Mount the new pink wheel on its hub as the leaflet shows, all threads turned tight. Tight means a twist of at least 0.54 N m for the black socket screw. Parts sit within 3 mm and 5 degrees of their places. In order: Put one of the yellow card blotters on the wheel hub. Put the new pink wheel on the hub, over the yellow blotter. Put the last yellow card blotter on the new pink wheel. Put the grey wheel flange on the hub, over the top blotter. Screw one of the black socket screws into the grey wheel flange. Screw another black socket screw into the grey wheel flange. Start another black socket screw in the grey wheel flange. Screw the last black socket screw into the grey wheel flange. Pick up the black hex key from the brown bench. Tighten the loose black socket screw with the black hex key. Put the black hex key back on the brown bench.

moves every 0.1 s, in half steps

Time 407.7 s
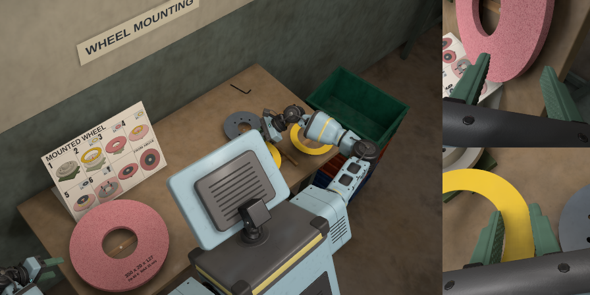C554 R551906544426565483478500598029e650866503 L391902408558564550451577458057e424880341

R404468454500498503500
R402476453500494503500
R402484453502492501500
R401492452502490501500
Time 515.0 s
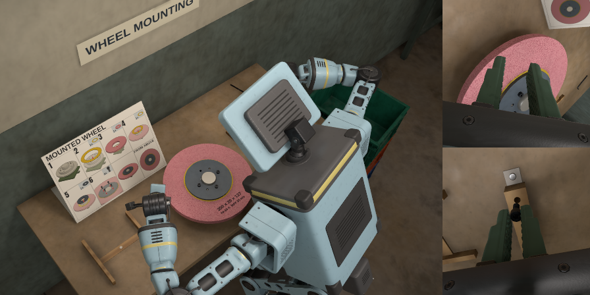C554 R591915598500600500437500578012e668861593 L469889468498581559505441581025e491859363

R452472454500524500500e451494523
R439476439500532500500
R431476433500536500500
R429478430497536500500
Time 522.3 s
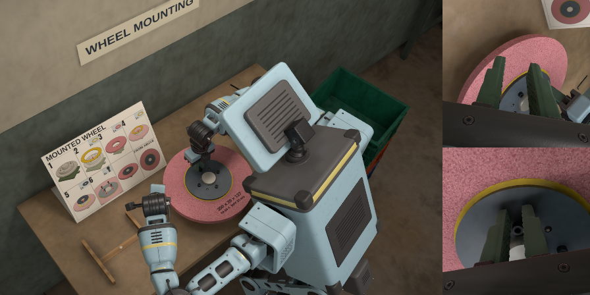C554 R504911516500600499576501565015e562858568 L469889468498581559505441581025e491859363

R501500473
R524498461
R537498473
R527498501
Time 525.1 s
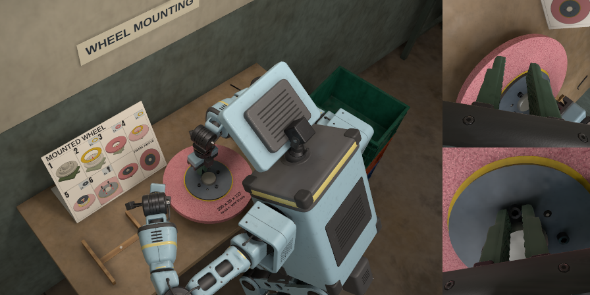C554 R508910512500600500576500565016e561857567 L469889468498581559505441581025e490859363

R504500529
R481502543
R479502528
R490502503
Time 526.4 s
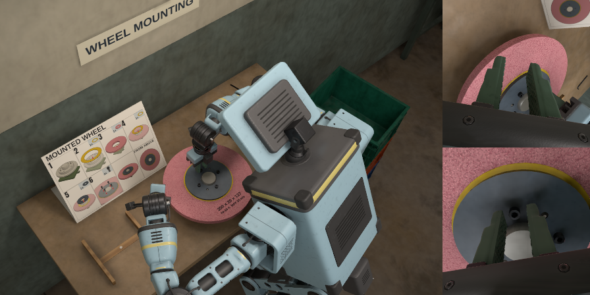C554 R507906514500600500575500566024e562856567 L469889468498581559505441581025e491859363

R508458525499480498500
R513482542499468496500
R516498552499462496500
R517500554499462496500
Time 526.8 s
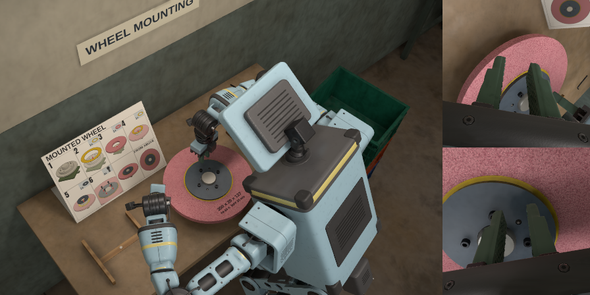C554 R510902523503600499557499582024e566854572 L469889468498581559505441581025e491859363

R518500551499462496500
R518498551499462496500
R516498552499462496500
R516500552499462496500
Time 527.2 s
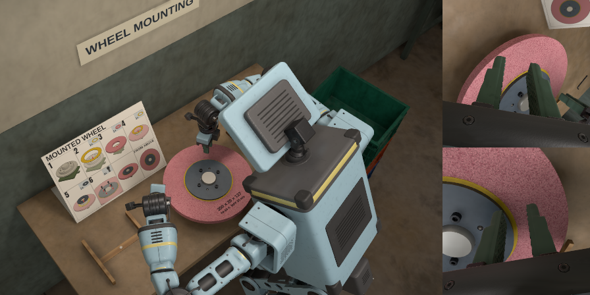C554 R513902534506600500532498595024e571855579 L469889468498581559505441581025e491859363

R516500552499460496500
R516498552499460496500
R516498552499462496500
R516500552500462494500
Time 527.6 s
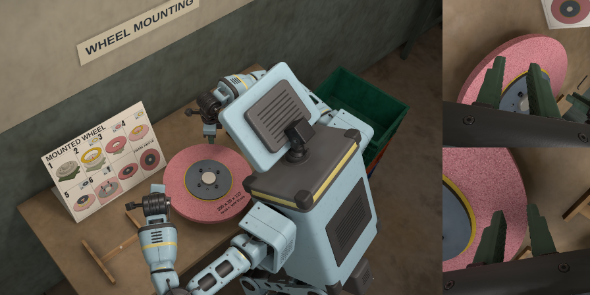C554 R517902546510600501503499600024e577855583 L469889468498581559505441581025e491859363

R516502552502462496500
R517502554502462496500
R517502554502462496500
R516502552502462496500
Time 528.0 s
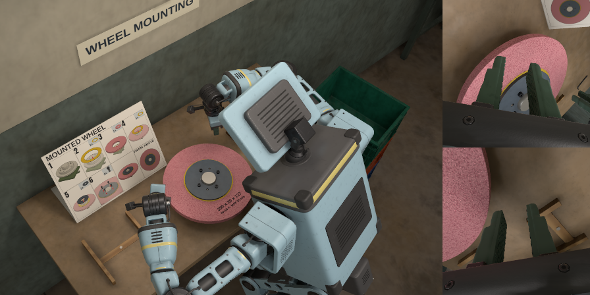C554 R521902557512599505475498597024e582855587 L469889468498581559505441581025e491859363

R516502552502460496500
R516502552502460496500
R516502555502462496500
R516502555502462496500
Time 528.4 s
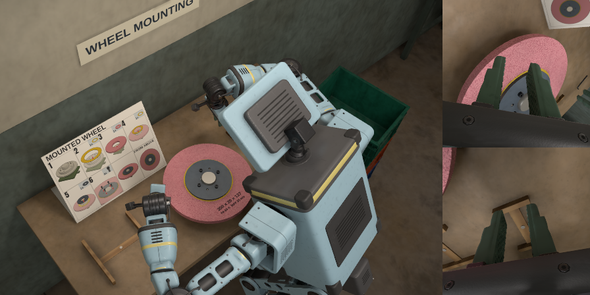C554 R524903569513599510448498585024e588855591 L469889468498581559505441581025e491859363

R515504554502462496500
R515504554503460497500
R515504554503460497500
R515504554503462497500
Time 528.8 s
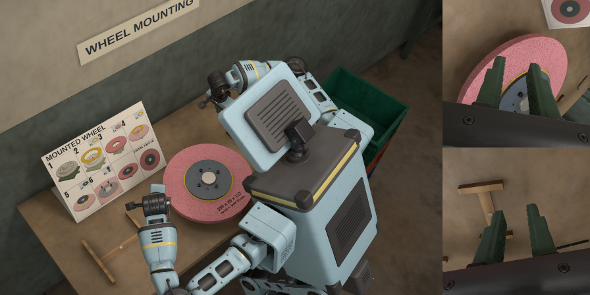C554 R527903581512598515425498566024e593855594 L469889468498581559505441581025e491859363

R515506554503462497500
R515506554506462498500
R515506554506462498500e532492512
R515506554504462499500
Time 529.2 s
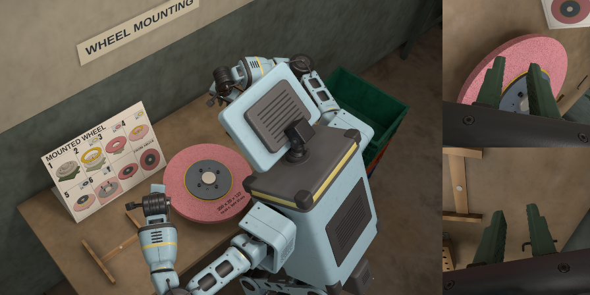C554 R530905592508597522409498542024e600855597 L469889468498581559505441581025e491859363

R515506554504460499500
R515506554504460499500
R515508554504462499500
R515508554504462499500
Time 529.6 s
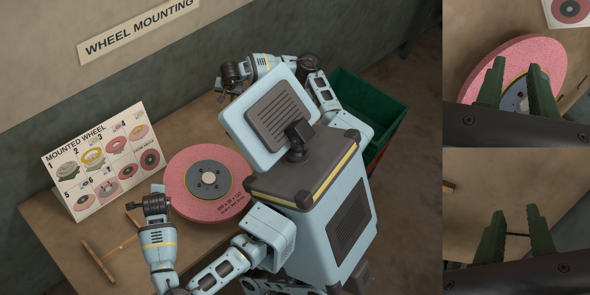C554 R534906604502596526401498514024e608855599 L469889468498581559505441581025e491859363

R513508552504462499500
R512508553503462500500
R512510553503460500500
R513510552506460500500
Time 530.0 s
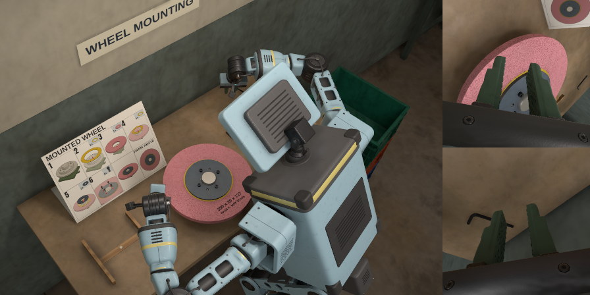C554 R536908615494596528401498484024e615856601 L469889468498581559505441581025e491859363

R513510552506462500500
R513510552504462502500
R513510552504462502500
R512510551504462502500
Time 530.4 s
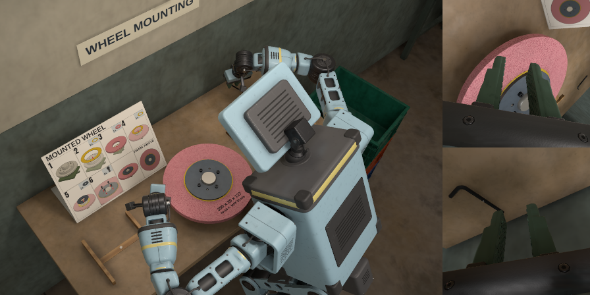C554 R539910627485595528410499457024e623858602 L469889468498581559505441581025e491859363

R512510551504462502500
R512510551504462502500
R513512549504460502500
R513512549505460503500
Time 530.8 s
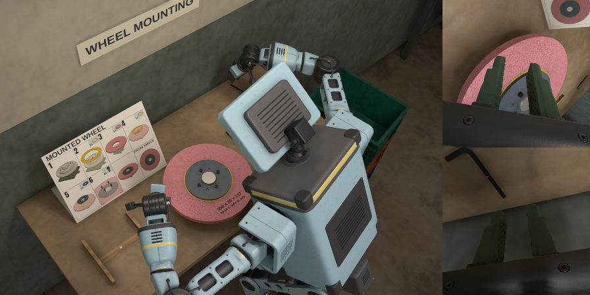C554 R542913637476594526426499433024e628860602 L469889468498581559505441581025e491859363

R513518549505462503500
R512526545504466502500
R506538529503480500500
R504544510500492500500e497510500
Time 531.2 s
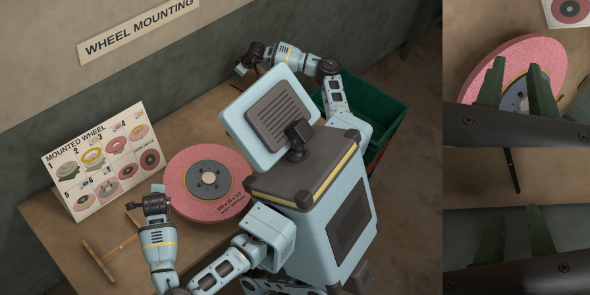C554 R544919645470593522441500420024e631863602 L469889468498581559505441581025e491859363

R500530500500498500500
hold
hold
hold
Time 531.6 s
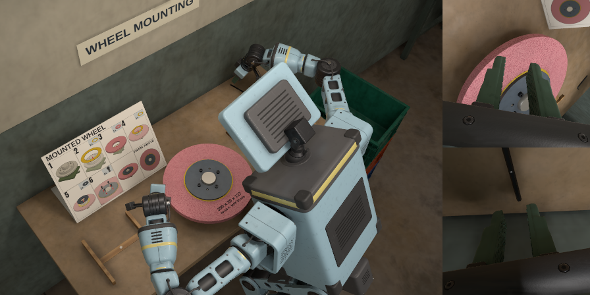C554 R544922645470593522441500419024e630863602 L469889468498581559505441581025e491859363

R497518500
R494534500500502500500
R496540498
R497534500
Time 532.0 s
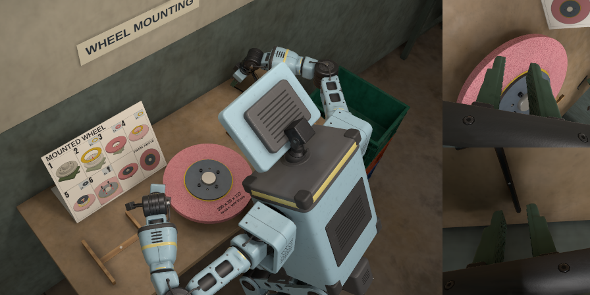C554 R543928645470593522440500420024e629865602 L469889468498581559505441581025e491859363

R500522500
hold
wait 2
R500504500
R500508500
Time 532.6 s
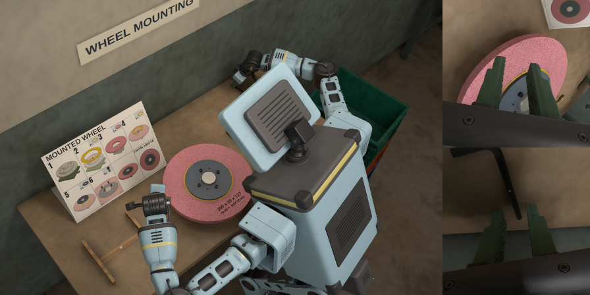C554 R543930645470593522440500420024e628867602 L469889468498581559505441581025e490859363

R499510498
R499510498
R500510500
R500510500
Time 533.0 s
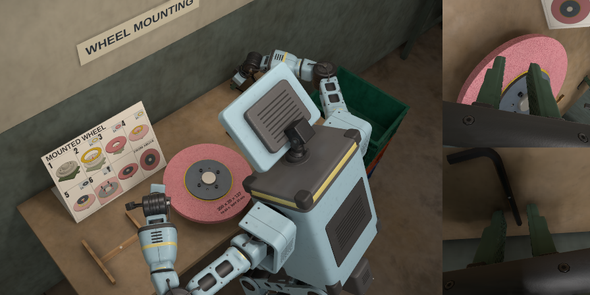C554 R543933645470593522440500420024e628868602 L469889468498581559505441581025e490859363

R498508501
R500500500
hold
hold
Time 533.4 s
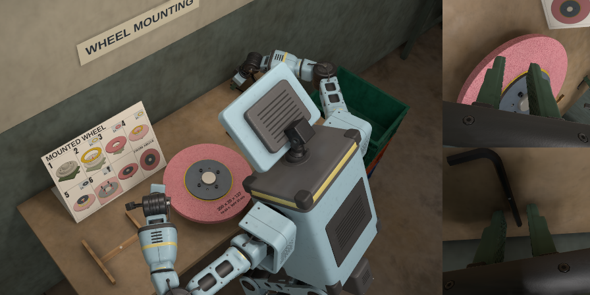C554 R543933645470593522440500420024e628868602 L469889468498581559505441581025e491859363

hold
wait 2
R498500501
R498500501500500500476
hold
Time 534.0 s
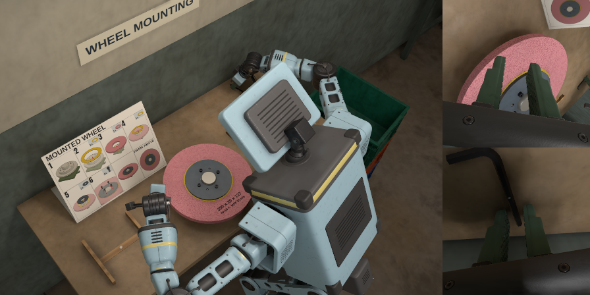C554 R542933645470593522440500420010e628868602 L469889468498581559505441581025e491859363

hold
hold
hold
hold
R500472500 L517496523
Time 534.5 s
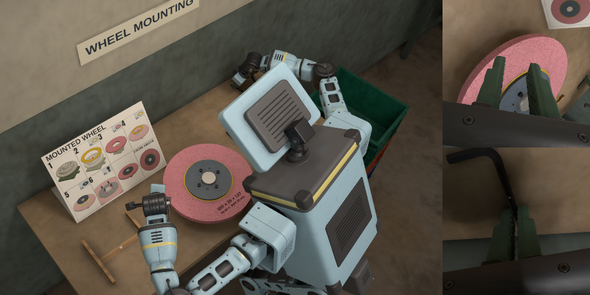C554 R543932645470593522440500420006e628868602 L469889469498581559505441581025e491859363

R499442496 L535492547
R494422481497506497500 L548490567
R490422461492512494500 L557488578
R483440438488520489500 L562488584
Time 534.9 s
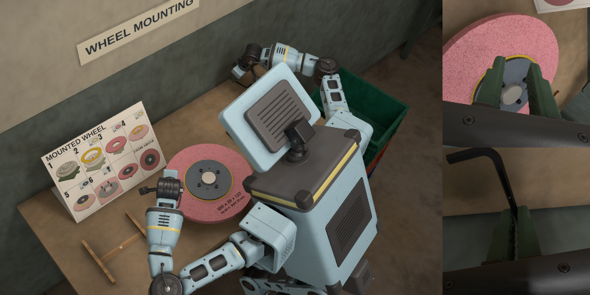C554 R541916639474594521435499424006e628862602 L480887484498581559505441581025e482860375

R479462420486526483500 L562488584e451498593
R477474412484528482500 L560486585e456490599
R478474410484528482500 L559486584
R480474409483528483500 L562488584
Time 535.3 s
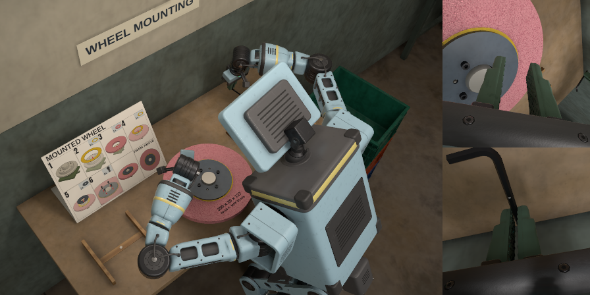C554 R537910620490599514421501439006e619858602 L494884502498581559505441581025e472859396

R480474409483528483500 L562488584
R477474409483528483500e447480488 L561488582
R476476407481528484500e446482486 L555488576501500502500
R476480407480528486500e447488485 L544490560
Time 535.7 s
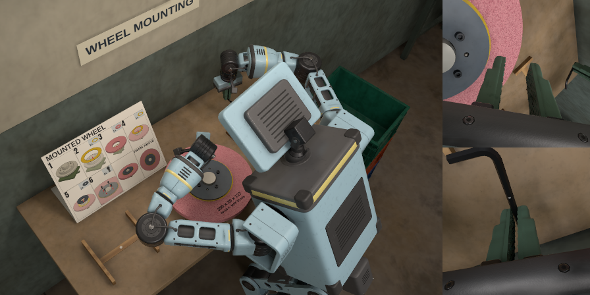C554 R532905600504600501410504457006e608854599 L506881520498581559505441581025e469857421

R476482407481528487500 L532494543
R474482406480528489500 L515494524
R474486406478530490500
R474488406478530490500
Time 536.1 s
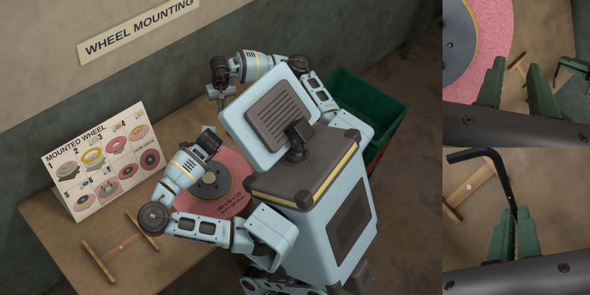C554 R526901580511598484403507476006e598854596 L509880524497581559505441581025e470855429

R474490406478528493500
R473494407478528493500
R473494407476528494500
R473494407478528496500e477508488
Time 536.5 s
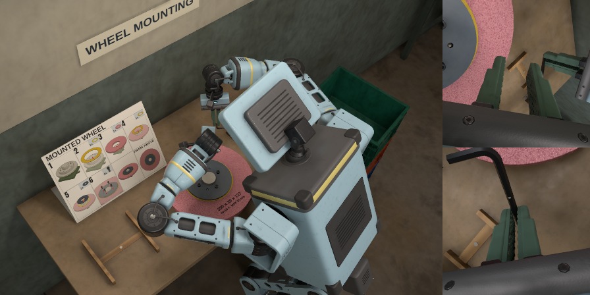C554 R520900560510593466401510496006e590856592 L509880524497580559505441580025e470855429

R471494409478528496500e477508488 Le500494497
R473494410478528496500e480514489
R474494414478528496500e480516489
R478496432483522496500
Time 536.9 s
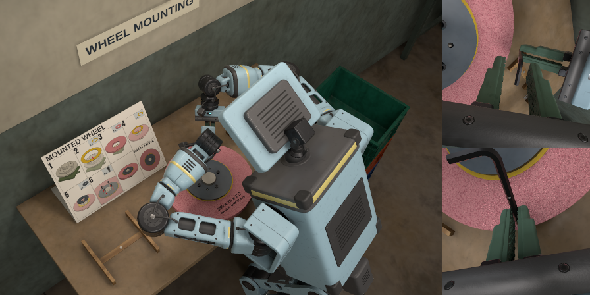C554 R515899541505587450402514514006e586859590 L509881524497580559505441580025e470855429

R485498455487514498500
R493498477
R499500493497502500500
hold
hold
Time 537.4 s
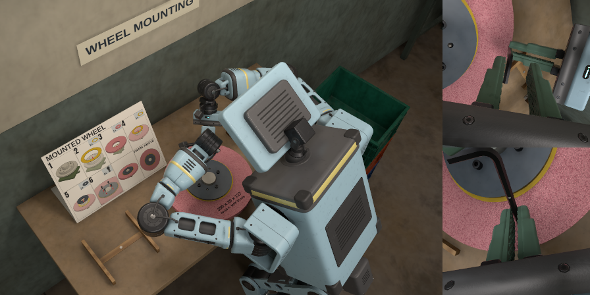C554 R513899536504584446403516518006e584860589 L509880524497580559505441580025e470855429

L501520504497500500500
R498500501 L504540510
L507546518
L510542523
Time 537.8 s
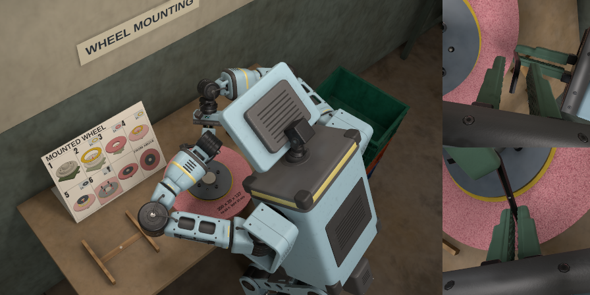C554 R513899536504584446403516518006e584860589 L510887526498581558505442581025e470858431

L511538525
L508532522
L505518512
L501506504
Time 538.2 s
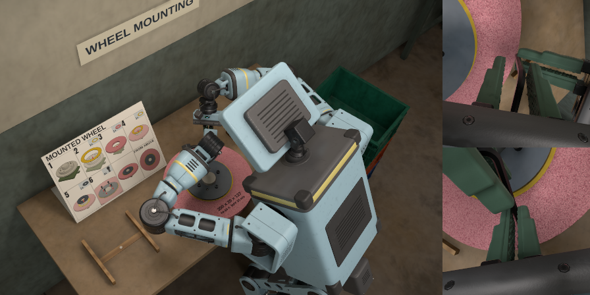C554 R513899536504584446403516518006e584860589 L511894530498581558505442581025e471862436

hold
L500500500498500501475
hold
L500500500500500500500
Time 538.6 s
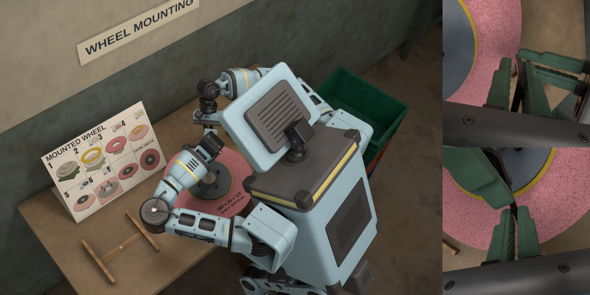C554 R513899536504584446403516518006e584860589 L511894531497581558506442581007e471862436

hold
hold
hold
R500498503500500500518
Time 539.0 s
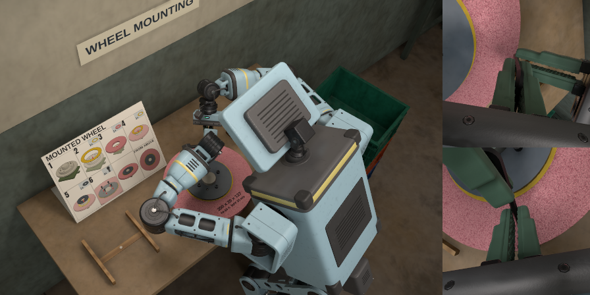C554 R513899536504584446403516518007e584860589 L511894531497581558505442581006e471862436

hold
hold
hold
R501488507
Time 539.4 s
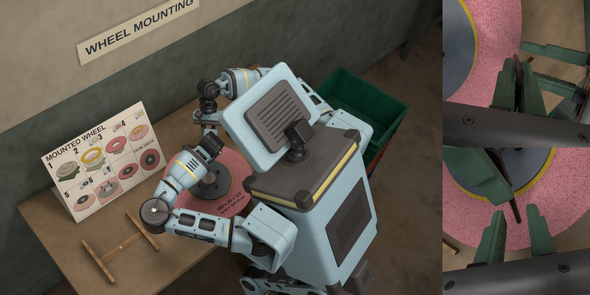C554 R513899536504584446403516518024e584860589 L511894531497581558505442581006e471862436

R502464524
R524454537
R562464544
R589476548 L500496494496496501500
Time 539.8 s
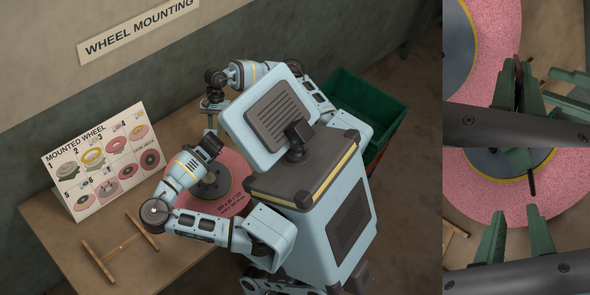C554 R522890545503584446403515518024e591857593 L511894530497582558505442582006e471862436

R598482550e596494541 L496486483490488504500
R599484547e598492534 L492478470484482509500
R596484544e600494527 L490472461478478511500
R585486537 L489470457474474509500
